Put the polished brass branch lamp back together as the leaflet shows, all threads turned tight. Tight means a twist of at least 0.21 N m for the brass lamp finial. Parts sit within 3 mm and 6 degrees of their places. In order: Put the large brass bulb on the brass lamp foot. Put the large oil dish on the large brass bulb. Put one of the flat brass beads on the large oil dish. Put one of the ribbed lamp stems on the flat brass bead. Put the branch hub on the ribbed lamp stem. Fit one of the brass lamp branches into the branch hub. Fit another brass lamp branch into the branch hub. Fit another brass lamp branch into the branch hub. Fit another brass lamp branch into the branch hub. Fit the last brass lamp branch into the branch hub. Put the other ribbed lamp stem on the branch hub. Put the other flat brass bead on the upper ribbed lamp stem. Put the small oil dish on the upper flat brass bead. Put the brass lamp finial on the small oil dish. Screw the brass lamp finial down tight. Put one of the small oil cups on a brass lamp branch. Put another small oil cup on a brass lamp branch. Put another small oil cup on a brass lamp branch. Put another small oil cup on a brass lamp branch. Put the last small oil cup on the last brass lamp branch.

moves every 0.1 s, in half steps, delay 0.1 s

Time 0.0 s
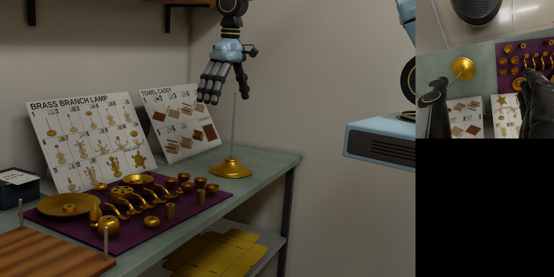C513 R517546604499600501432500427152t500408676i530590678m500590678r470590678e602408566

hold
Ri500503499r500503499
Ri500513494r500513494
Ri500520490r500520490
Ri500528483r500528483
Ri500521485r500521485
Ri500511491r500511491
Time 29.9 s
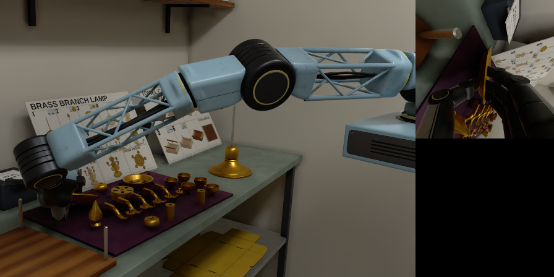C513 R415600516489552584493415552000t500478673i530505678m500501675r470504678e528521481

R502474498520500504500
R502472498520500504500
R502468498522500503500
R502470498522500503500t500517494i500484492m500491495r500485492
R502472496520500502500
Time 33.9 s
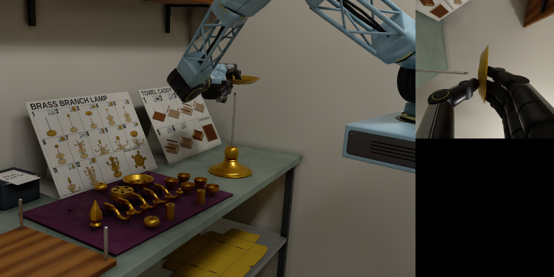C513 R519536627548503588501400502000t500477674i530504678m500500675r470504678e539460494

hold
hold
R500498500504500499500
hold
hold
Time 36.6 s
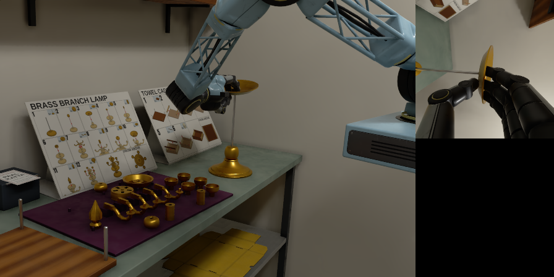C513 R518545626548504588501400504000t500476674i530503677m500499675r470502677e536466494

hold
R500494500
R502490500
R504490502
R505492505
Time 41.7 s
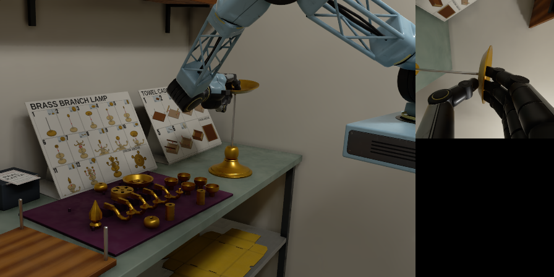C513 R519544627548504588501400504000t500476674i530503677m500499675r470502677e537465494

R502498496
R502498496
hold
R500496496
R499498496
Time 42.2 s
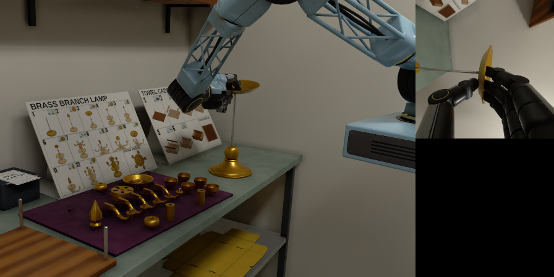C513 R519544626548504588501400504000t500476674i530503677m500499675r470502677e537465494

hold
R498498498
R498496498
R496496498m500490494
Re499494506
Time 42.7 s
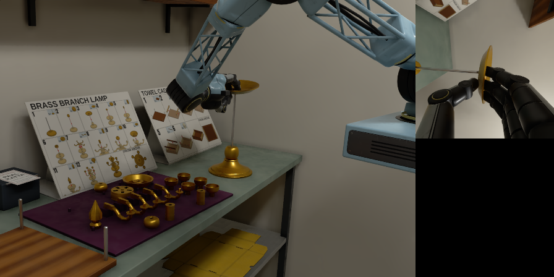C513 R518544625548504588501400504000t500476674i530503677m500499675r470502677e537465493

R498498498
hold
hold
hold
hold
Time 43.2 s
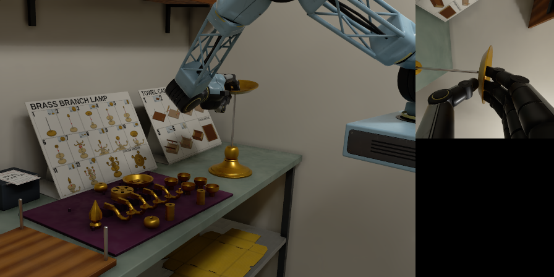C513 R518544625547504588501400504000t500476674i530503677m500499675r470502677e537464495

R500496500
R498498500
R498498500
R498498502
R498496502
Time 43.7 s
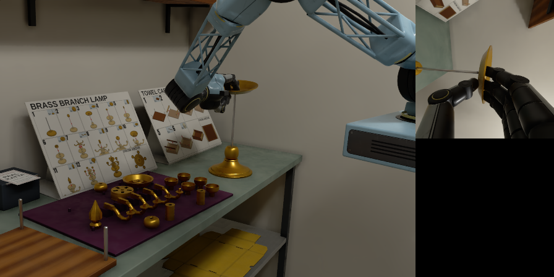C513 R518544625548504588501400504000t500476674i530503677m500499675r470502677e537464495

R498496500
hold
R500498500
hold
hold
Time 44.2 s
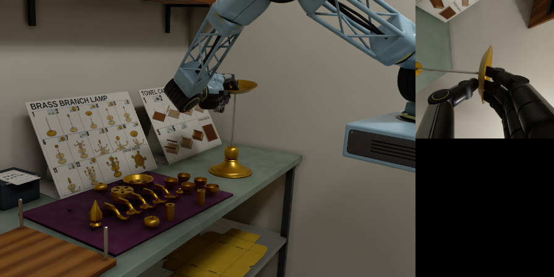C513 R517544625548504588501400504000t500476674i530503677m500499675r470502677e537464495

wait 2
R504498502
hold
R506496503
R506496503
hold
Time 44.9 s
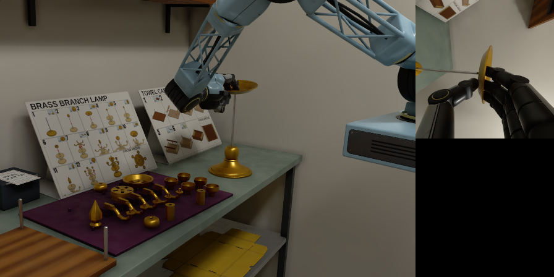C513 R518544626548504588501400504000t500476674i530503677m500499675r470502677e537464495

R504498502
R504498502
R506498503
hold
R504496502
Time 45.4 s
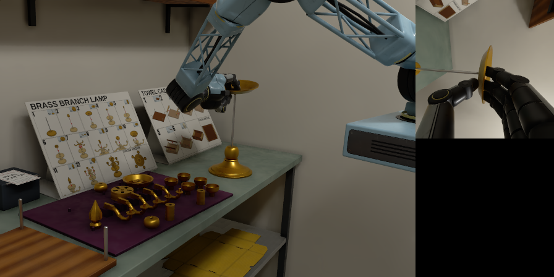C513 R519544626548504588501400504000t500476674i530503677m500499675r470502677e537464495

R504496502
R506498503
R506498503
R504498502
R504498502
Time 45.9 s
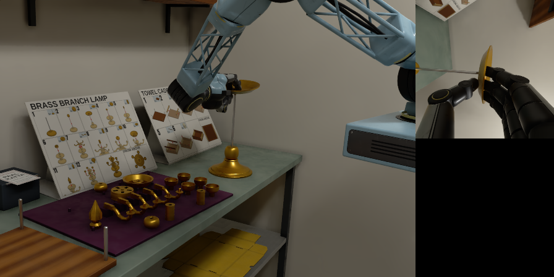C513 R520544627548504588501400504000t500476674i530503677m500499675r470502677e537464495

hold
hold
hold
R500492500498500500500
R498488498494500503500
R496482498489500505500
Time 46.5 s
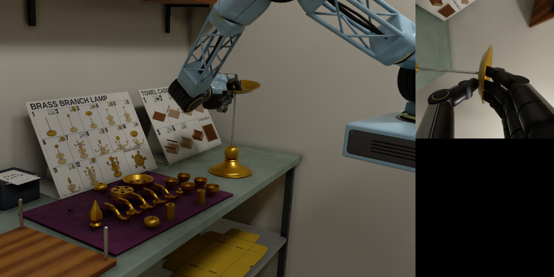C513 R520543627547506588502400506000t500476674i530503677m500499675r470502677e538462496

R496480498487500506500
R496480498487500506500
R498484498491500505500m500489493
R498490498496500501500
hold
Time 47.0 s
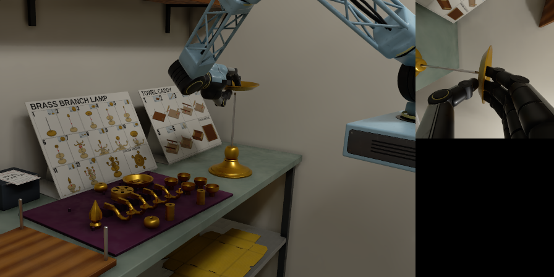C513 R519540627547518587507402517000t500476674i530503677m500499675r470502677e543452499

hold
hold
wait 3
R500500500
R498502498
R498506498
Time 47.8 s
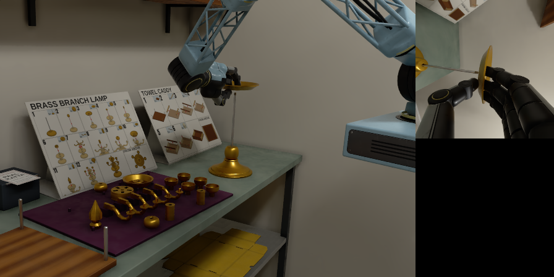C513 R518540626547519586507402517000t500476674i530503677m500499675r470502677e543452499

R498508498
R500508500
R500508500
R502508500
R502508498
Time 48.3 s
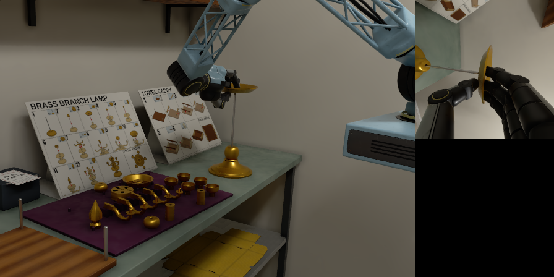C513 R518543626547519586507402517000t500476674i530503677m500498675r470502677e542454499

R502506500
hold
R500498500
hold
hold
R502518500t500515496i500485492m500490494r500484491
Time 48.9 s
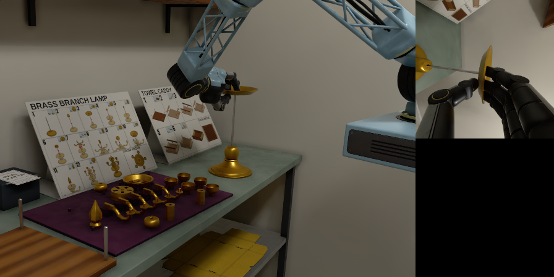C513 R518544626547519586507402517000t500476674i530503677m500499675r470502677e541455499

R502540500500500500500t500513497i500487493m500492495r500487493
R500562500496500501500t500511497i500488493m500494496r500489493
R500570502494500503500t500510498i500489494m500495497r500490494
R502578502493500505500t500509498m500496497
R502580502493500505500t500508498i500490494r500491495
